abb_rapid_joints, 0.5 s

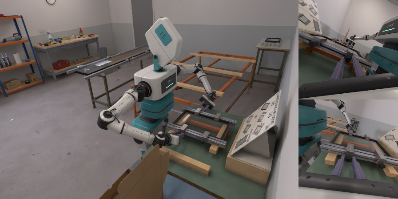R joints 73 87 -101 116 -26 51 -109, 333 -191 100, 4 91 -42, 99 1 10, 31. L joints 59 75 -104 100 4 65 -103, 330 173 95, 1 -100 0, -84 -1 54, 31. Torso joints 377. Base. Camera 772 -1075 880, -53 71 -47, 81 58 -5
T_ROB_R: MoveAbsJ [73.3,87.1,-101.1,115.5,-26.4,50.8,-108.8], vmax, fine, tool0;
T_ROB_R: g_MoveTo 30.9;
T_ROB_L: MoveAbsJ [59.4,75.5,-104.0,100.2,4.0,65.4,-103.0], vmax, fine, tool0;
T_ROB_L: g_MoveTo 31.2;
Set_torso [376.8];
Set_base [0.0,0.0,0.0];

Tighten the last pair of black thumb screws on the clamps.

T_ROB_R: MoveAbsJ [68.1,94.3,-105.9,122.7,-10.1,37.5,-162.1], vmax, fine, tool0;
T_ROB_R: g_MoveTo 17.9;
T_ROB_L: MoveAbsJ [65.1,74.8,-110.8,99.9,6.2,65.7,-69.9], vmax, fine, tool0;
T_ROB_L: g_MoveTo 18.2;
